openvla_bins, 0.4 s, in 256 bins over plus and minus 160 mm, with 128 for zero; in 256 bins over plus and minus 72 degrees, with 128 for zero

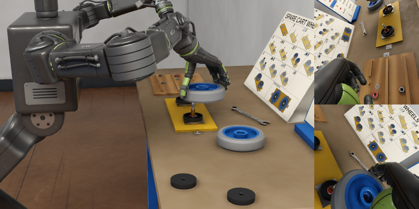R 127 -40 1411, 7 94 34, 78 -26 57, 96, tips 15 -24 117, 21 111 121, 4 110 124, -12 106 122, -28 102 103. L 56 -199 1879, 2 95 31, -58 -24 78, 11, tips 17 -29 106, 17 -65 108, 7 -44 74, -10 -40 66, -21 -39 60. Base. Camera 508, -2 -95 -31

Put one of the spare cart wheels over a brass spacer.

113 131 169 129 127 127 255 128 128 128 128 128 128 128 128 128 128 128 128 128 128 128 128 128 129 128 128 128 28 128 128 128 128 128 128 128 128 128 128 128 128 128 128 128 128 128 128
